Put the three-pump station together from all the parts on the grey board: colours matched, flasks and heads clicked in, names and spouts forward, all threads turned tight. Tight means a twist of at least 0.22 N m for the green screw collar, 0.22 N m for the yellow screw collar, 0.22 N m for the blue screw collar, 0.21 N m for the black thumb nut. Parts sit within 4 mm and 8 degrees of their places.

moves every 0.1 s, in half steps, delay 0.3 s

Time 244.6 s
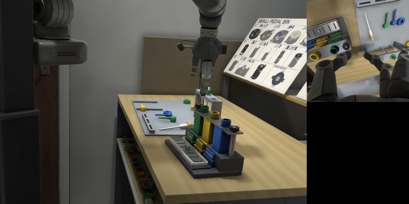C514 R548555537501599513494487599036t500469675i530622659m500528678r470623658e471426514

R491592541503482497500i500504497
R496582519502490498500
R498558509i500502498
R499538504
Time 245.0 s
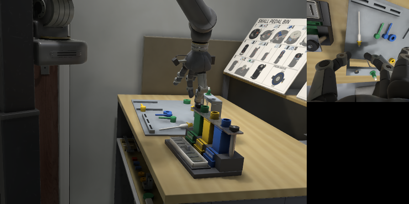C514 R545572553501599517465484592036t500469675i530622659m500528678r470623658e481435515

R500520502
R500510500
hold
hold
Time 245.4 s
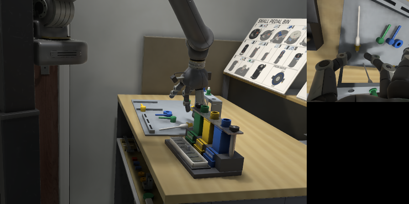C514 R544584555501599517463484591036t500469675i530625656m500528678r470623658e486441515

hold
R498514502t500504500m500496500
R499528504
R502538508t500499500m500501500
R502540508500500498500t500505499i500497503m500492498r500500499
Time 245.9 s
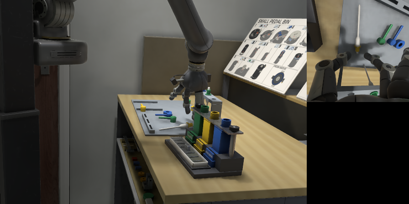C514 R545585555501599517463485591036t500469675i530625656m500528678r470623658e487442515

R501534506t500502501i500499500m500499501r500501498
R499522504t500507498i500497502m500489497r500500499
R500512502t500500501i500501499m500502501r500504496
Ri500503497r500505496
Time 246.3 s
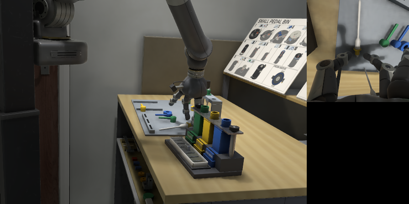C514 R545593557501599517463485591027t500472675i530624657m500523677r470621660e491447517

R500502500t500498501i500503497
Rt500498501i500505496
Rt500498501i500505496r500504496
Rt500497501
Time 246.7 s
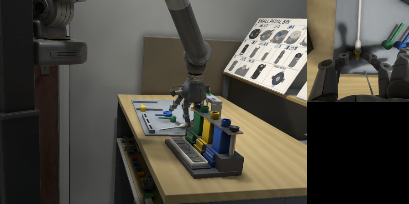C514 R545595557502599517463485592025t500475675i530620661m500523678r470620661e492448517

Rt500502500i500503497m500496500r500502498
Rt500504500
Rm500496500
Rt500504500m500496500
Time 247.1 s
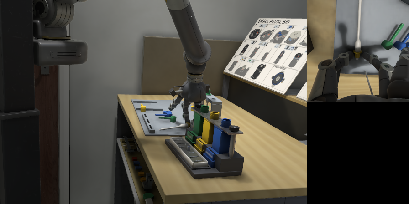C514 R545595557502599517463485592026t500475675i530624658m500524678r470622660e492448518

Rt500504500m500496500
Rm500496500
Rt500504500m500495500
Rm500499500
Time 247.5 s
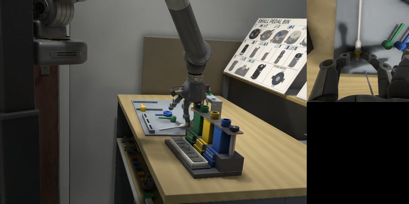C514 R545596557502599517463485592016t500479675i530624657m500519678r470622660e492448518

Rt500503499i500498501m500494497r500502498
Rt500507497i500493506m500486494r500498501
Rt500511495i500492506m500480491r500494504
Rt500511495i500492506r500493505
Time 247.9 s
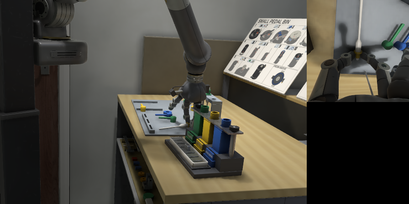C514 R545596557502599517463485592012t500482676i530624657m500517678r470622660e492448517

Rt500512495i500492506m500481492r500495503
Ri500492505r500498501
Ri500492505r500501499
R500496500i500492505r500503498
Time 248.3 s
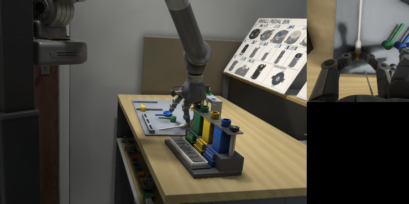C514 R545596557502599517463485591009t500483675i530615664m500515677r470609669e492448517

R500478498i500492504
R499456496500502500500i500492504r500504497
R500424492502510500500i500493504
R499398488504522501500
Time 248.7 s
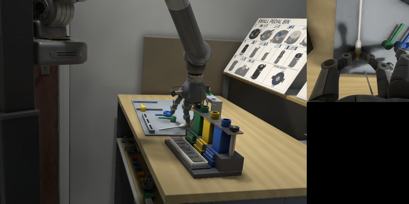C514 R545595557502599517463485591009t500483675i530605670m500515677r470604673e491447517

R499386478509542502500i500495503
R499386469515562501500
R501400465519578504500
R502416463524586505500
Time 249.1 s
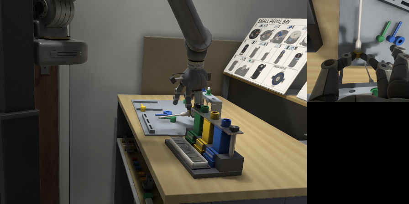C514 R545577555504598519474483595009t500483675i530598675m500515677r470602674e479433515

R504434462528588508500
R504446462531588510500
R502458463534586513500
R502464463536584513500
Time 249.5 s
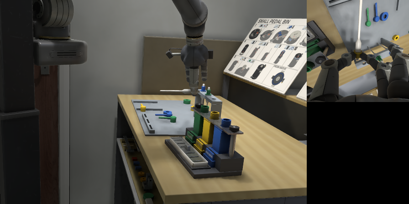C514 R545556547516595527532469590009t500483675i530595676m500515677r470602674e463421512

R502470463538582514500
R502474463543580517500
R502478465545578519500
R502480465547576520500
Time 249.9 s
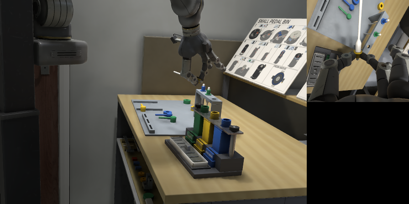C514 R546547539529589536581457541009t500483675i530595676m500515677r470602674e454417508

R502482465550572522500e481502478
R501486465552570523500e493498495
R502486465555570527500e502498508
R505486466557568526500e503500503
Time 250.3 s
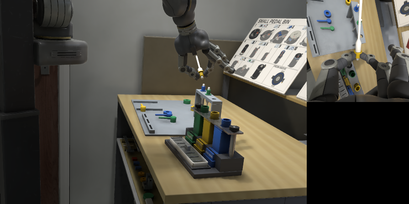C514 R547541532540580545591469474009t500483675i530595676m500515677r470602674e448417503

R504486464557564528500
R502486465560560530500e508508492
R502486465562558531500e510510492
R503486467565556533500
